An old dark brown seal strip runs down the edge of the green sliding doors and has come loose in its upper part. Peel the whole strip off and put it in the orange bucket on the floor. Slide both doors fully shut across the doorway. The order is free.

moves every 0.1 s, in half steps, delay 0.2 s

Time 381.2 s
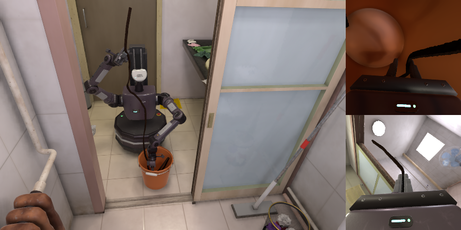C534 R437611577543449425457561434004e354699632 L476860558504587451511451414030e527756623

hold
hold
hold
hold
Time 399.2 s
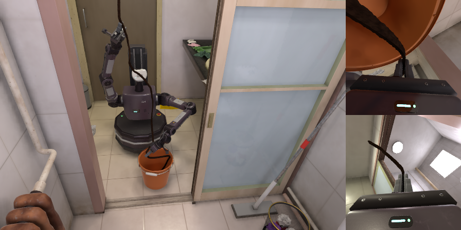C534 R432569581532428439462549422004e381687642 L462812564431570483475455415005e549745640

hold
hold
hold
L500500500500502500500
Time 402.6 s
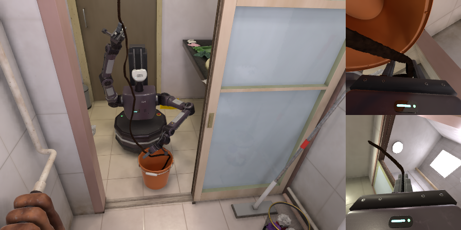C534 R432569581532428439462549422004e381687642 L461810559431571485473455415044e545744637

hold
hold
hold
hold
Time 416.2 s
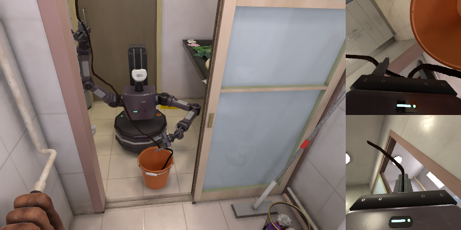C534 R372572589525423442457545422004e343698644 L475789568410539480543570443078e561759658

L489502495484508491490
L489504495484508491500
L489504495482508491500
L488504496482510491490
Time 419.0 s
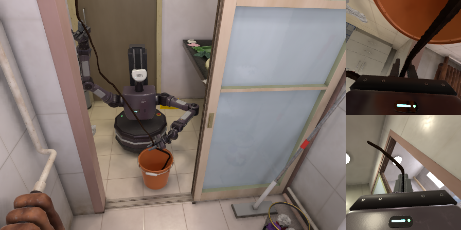C534 R372572589525423442457545422004e343698644 L467793564416550481538530412015e557754650

L501498502500500500495
L501498502500500500495
L499498503500500500495
hold
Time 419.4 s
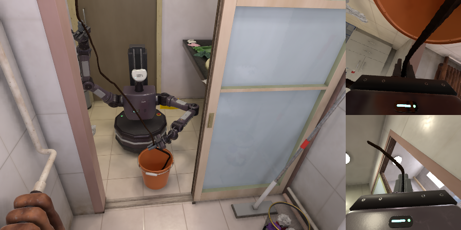C534 R372572589525423442457545422004e343698644 L468793564416550481538530412006e557754650

L500500500
hold
hold
L500498500500500500490
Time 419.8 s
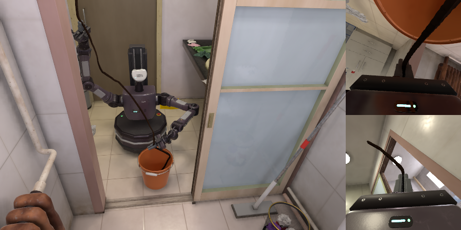C534 R372572589525423442457545422004e343698644 L468793564416550481538530412004e557754650

hold
hold
L499498503
hold
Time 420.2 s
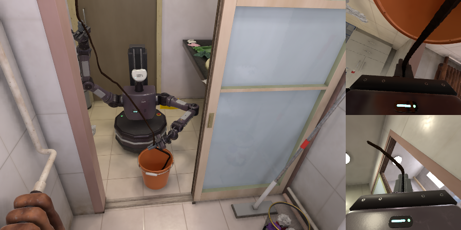C534 R372572589525423442457545422004e343698644 L468793564416550481538530412004e557754650

hold
hold
hold
hold
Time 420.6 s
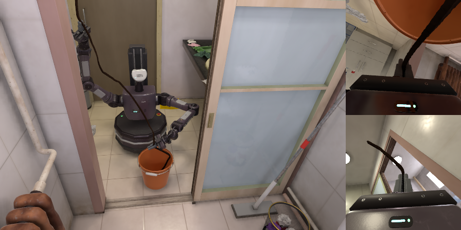C534 R372572589525423442457545422004e343698644 L467793564416550481538530412004e557754650

hold
hold
hold
hold
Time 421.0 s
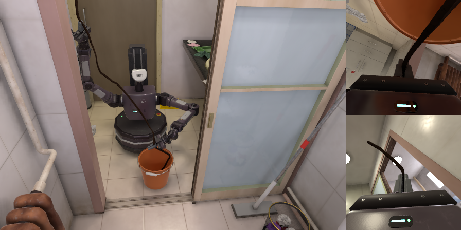C534 R372572589525423442457545422004e343698644 L467793564416550481538530412004e557754650

hold
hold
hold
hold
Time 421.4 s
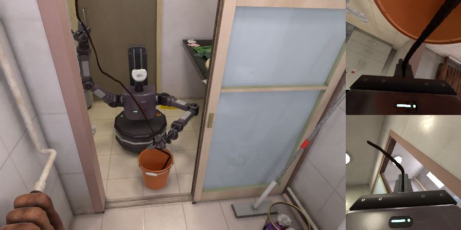C534 R372572589525423442457545422004e343698644 L467793564416550481538530412004e557754650

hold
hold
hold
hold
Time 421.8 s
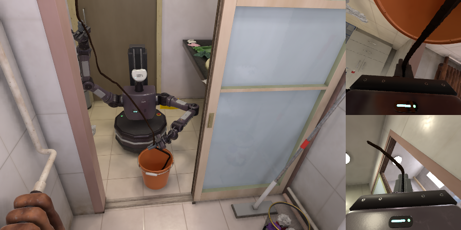C534 R372572589525423442457545422004e343698644 L467793564416550481538530412004e557754650

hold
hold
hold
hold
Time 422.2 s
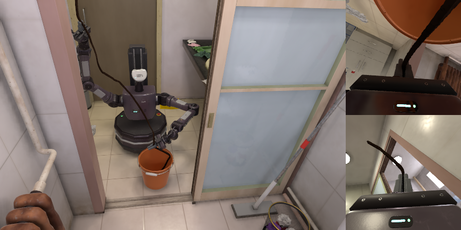C534 R372572589525423442457545422004e343698644 L467793564416550481538530412004e557754650

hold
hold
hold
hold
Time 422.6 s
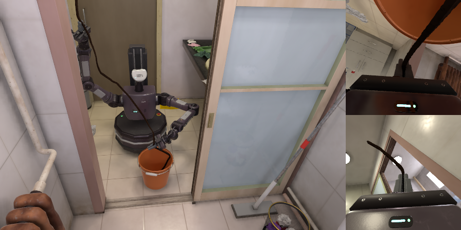C534 R372572589525423442457545422004e343698644 L467793564416550481538530412004e557754650

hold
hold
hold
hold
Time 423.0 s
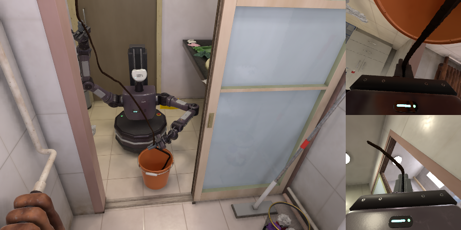C534 R372572589525423442457545422004e343698644 L467793564416550481538530412004e557754650

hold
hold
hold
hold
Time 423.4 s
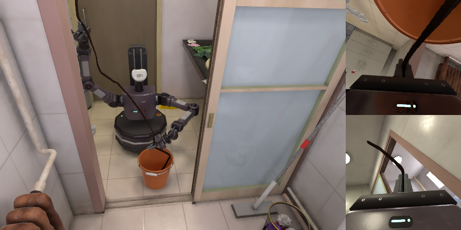C534 R372572589525423442457545422004e343698644 L467793564416550481538530412004e557754650

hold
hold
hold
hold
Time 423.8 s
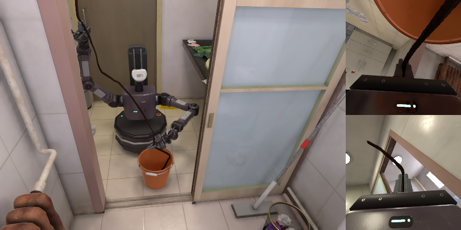C534 R372572589525423442457545422004e343698644 L467793564416550481538530412004e557754650

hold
R507498503 L500498500498496501500
R517498500 L497498499497492499500
R533498499 L497498499494486499500
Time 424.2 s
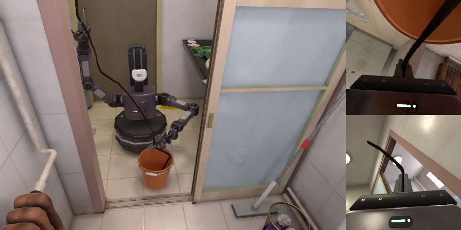C534 R373572589525423442457545422004e343698644 L467793564416550480538530413004e557754650

R545498499501498502500 L496498498494480499500
R555498499 L495498496493474500500
R561498497501498502500 L493498497492470498500
R565498497501498502500 L495498496490470500500
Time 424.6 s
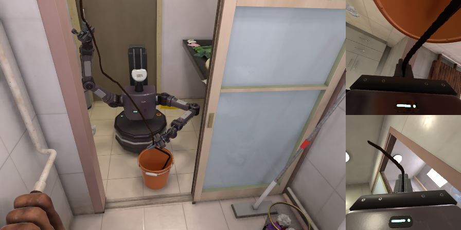C534 R382572588526423441457546422004e346697643 L466793564420549466551526418004e559756655

R565496497501498502500e528486498 L495498496490470500500e510502518
R565498497501496502500 L495500496492470498500
R564498498 L496500498492468498500
R563498496500498500500 L496504498493468497500
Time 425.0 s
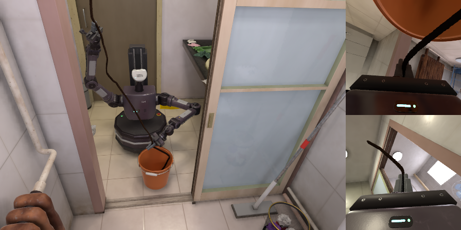C534 R396571586528425441458546422004e353694642 L465793563430547446568520430004e562757659

R564498495503498501500 L499506498492470496500
R564498495503496501500 L499506498492470496500
R565496500 L500508500494470494500
R563498496500498500500 L500510500494468494500
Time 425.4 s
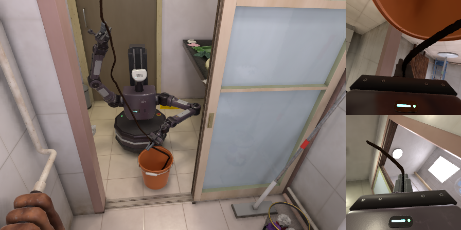C534 R411571585529426440460547422004e361691641 L465794562446545429583515446004e562759659

R563498496501498502500 L500510500494468494500
R563498496501496502500 L501508502495472496500
R562496499 L501506502497476495500e486500473
R557498498500498500500e549492508 L501504502498482497500
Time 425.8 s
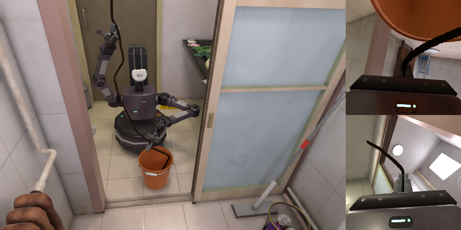C534 R425571584531427440461548421004e371688641 L465796562465543417593510466004e559761655

R547498497502498499500e548494511 L500502500499490498500
R533498502e538498506 L500500500
R518498502500498500500e522498500 L500496500499498498500
R506498501e511500498
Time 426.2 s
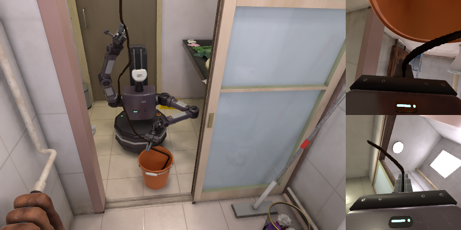C534 R436570583532427439462549422004e380687642 L465797562473543414596508474004e557761652

hold
R499500503 L498500501
hold
R497500502500500500500
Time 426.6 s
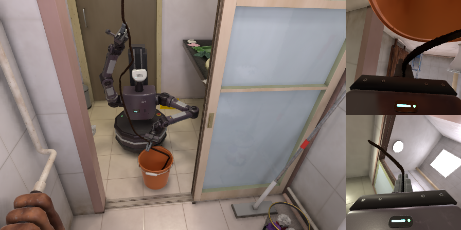C534 R437570582532427439462549421004e381687643 L465797562473542413596508474004e557761651

R497498502
R498498504
hold
hold
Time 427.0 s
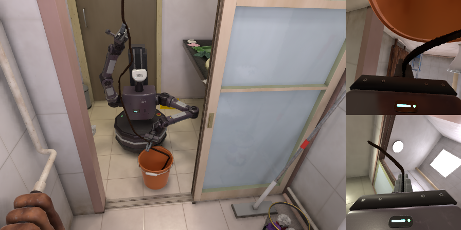C534 R437571582532428439462549422004e381687643 L465797562473542413596508474004e557762651

hold
hold
hold
hold
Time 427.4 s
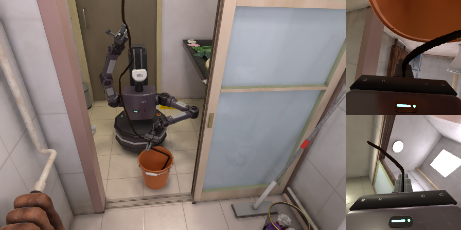C534 R437571583532428439462549422004e381687643 L465797562473542413596508474004e557762651

hold
hold
hold
hold
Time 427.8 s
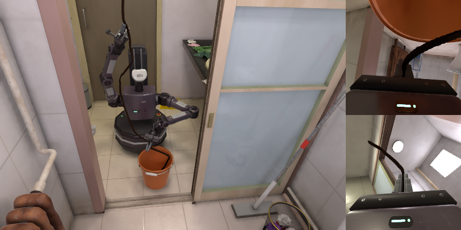C534 R437571583532428439462549422004e381687643 L465797562473542413596508474004e557762651

hold
L500498500500500500531
hold
hold
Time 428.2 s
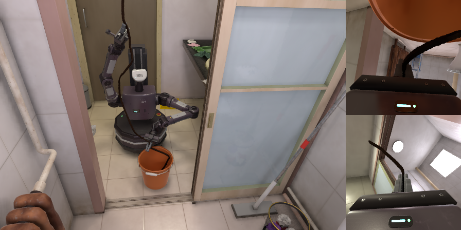C534 R437571583532428439462549422004e381687643 L465797562473542414596508474004e557761652

hold
hold
hold
L499498503500500500535
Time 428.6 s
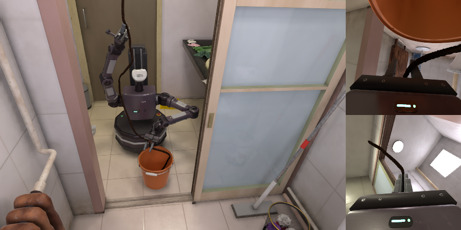C534 R437571583532428439462549422004e381687643 L465797562473542414596508474035e557761651

hold
hold
hold
hold
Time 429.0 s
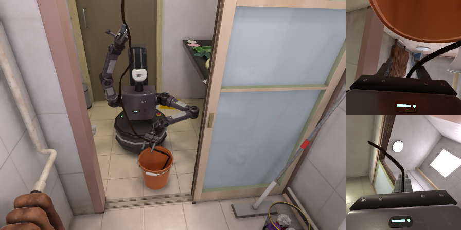C534 R437571583532428439462549422004e381687643 L465797562473542414596508474070e557761652

hold
hold
hold
hold
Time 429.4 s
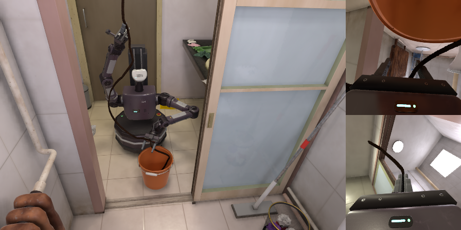C534 R437571583532427439462549422004e381687643 L465797562473542414596508474070e557761652

hold
hold
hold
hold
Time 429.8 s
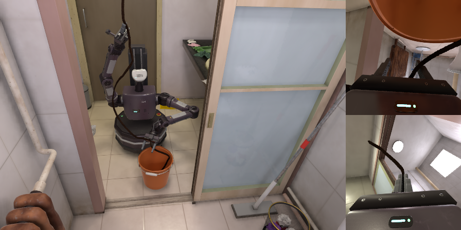C534 R437571583532427439462549422004e381687643 L465797562473542414596508474070e557761652

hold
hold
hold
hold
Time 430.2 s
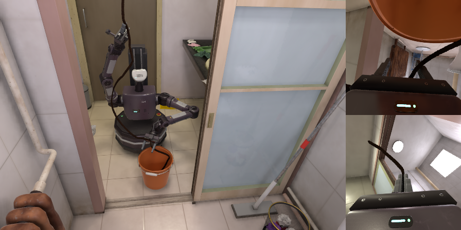C534 R437571583532428439462549422004e381687643 L465797562473542414596508474070e557761652

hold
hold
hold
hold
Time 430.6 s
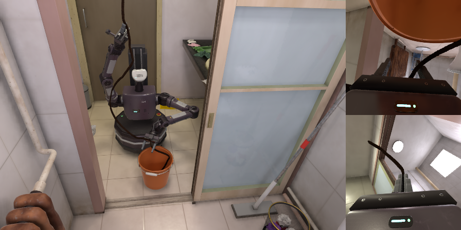C534 R437571583532427439462549422004e381687643 L465797562473542414596508474070e557761652

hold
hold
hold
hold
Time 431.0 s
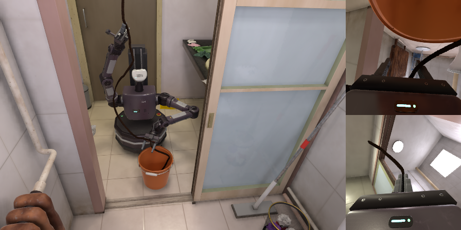C534 R437571583532428439462549422004e381687643 L465797562473542414596508474070e557761652

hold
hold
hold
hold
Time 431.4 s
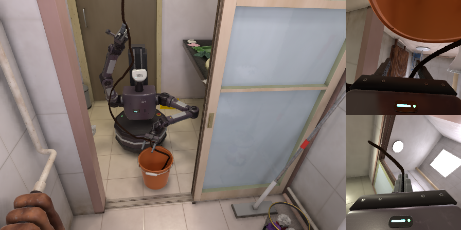C534 R437571583532427439462549422004e381687643 L465797562473542414596508474070e557761652

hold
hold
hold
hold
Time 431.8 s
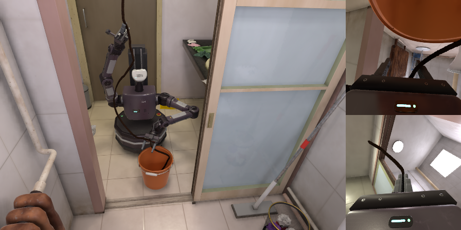C534 R437571583532428439462549422004e381687643 L465797562473542414596508474070e557761652

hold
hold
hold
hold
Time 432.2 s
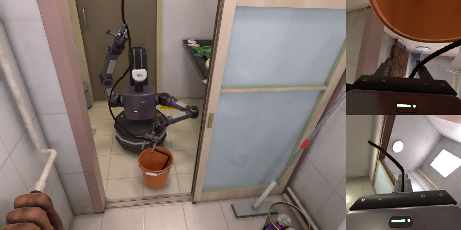C534 R437571583532427439462549422004e381687643 L465797562473542414596508474070e557761652

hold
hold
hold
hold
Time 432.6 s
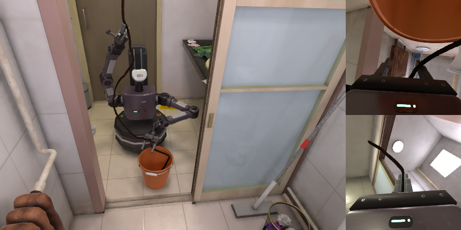C534 R437571583532428439462549422004e381687643 L465797562473542414596508474070e557761652

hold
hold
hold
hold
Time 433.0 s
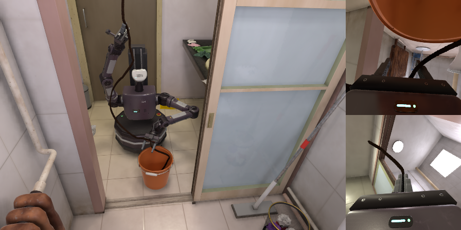C534 R437571583532427439462549422004e381687643 L465797562473542414596508474070e557761652

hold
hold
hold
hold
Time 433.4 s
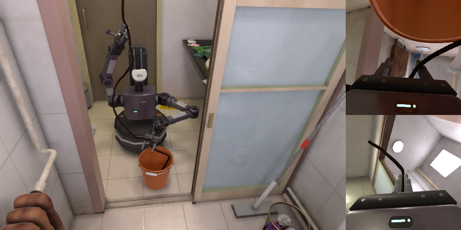C534 R437571583532427439462549422004e381687643 L465797562473542414596508474070e557761652

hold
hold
R489498502 L506496501500500500503
R476498504497502499500 L513490501498504501508
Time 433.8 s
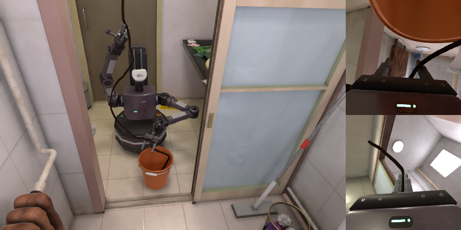C534 R437571583532427439462549422004e381687643 L465797562473542414596508474070e557761652

R458498506 L524482503497508502500
R445498508497504499500 L532476505494512502515
R430498511497506499500 L541472506492516503500
R420500511497506499500 L549470508492516503508
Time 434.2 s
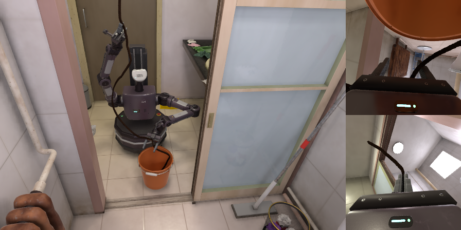C534 R429570583531427440460548422004e374688642 L470794563468540414594508468086e561760659

R417500510497506499500 L552466509492518503500
R417498510497506499500 L549468508493518504505
R419498512496506498500 L552472509493518504500
R419498512496508498500 L553478510492518503500
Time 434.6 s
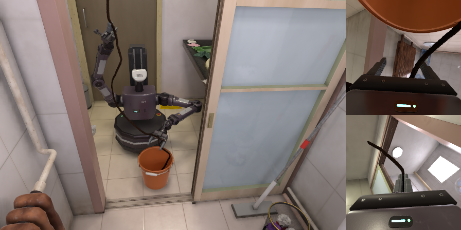C534 R412570585527425439457547423004e362690642 L481787564455534417589509455099e567758675

R420500511497508499500 L554486512493516504500
R420498511497506499500 L553494515493516504500
R417498510496506498500 L556498515493516504500
R419498512496508498500 L557502517495516503500
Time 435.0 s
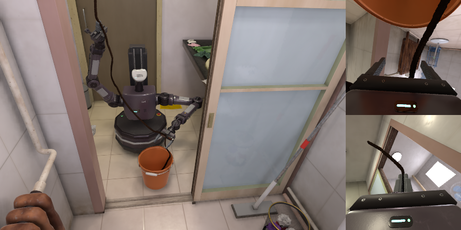C534 R394570587523424440453546424004e352693643 L493784567444529422582509444099e568757687

R419498512497508499500 L557504517495516503500
R419498512497508499500e467512515 L556502518496516505500
R417500510497508499500e468512514 L550504517496516505500
R419500512497506499500 L541502514495514503500
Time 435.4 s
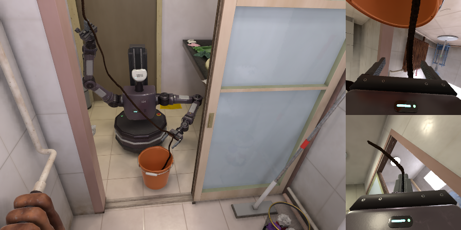C534 R376570590519422440450545426004e345696645 L506785571434524429575509434099e568756695

R417500510497506499500 L530502509497508502500
R420498511496508498500e484514498 L518500505498504501500
R427498510496508498500 L508500504
R437500507497506499500
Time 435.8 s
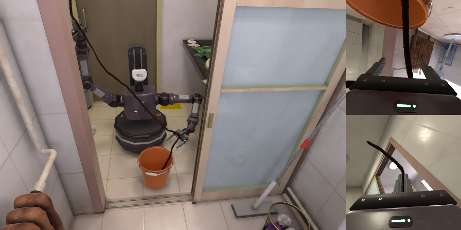C534 R359570592515421441446543428004e340699647 L513785573429521433569509429099e568755696

R455498509 L500498500
R473498506
R489498505500502500500
hold
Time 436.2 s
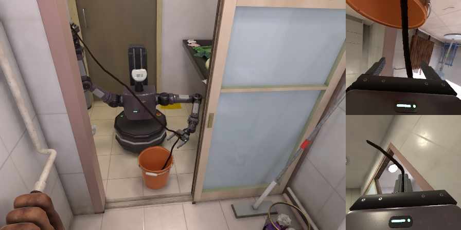C534 R349570593514420442445542428004e338700648 L513785573429521433569509429099e568755697

hold
hold
hold
hold
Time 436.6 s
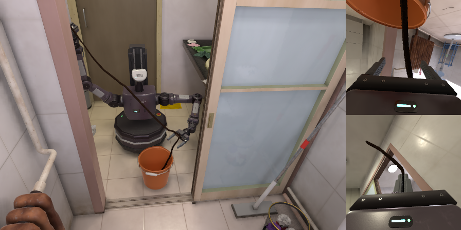C534 R348570593513420442444543429004e338700648 L514785573429521433569509429099e568755697

hold
hold
R498500501
hold
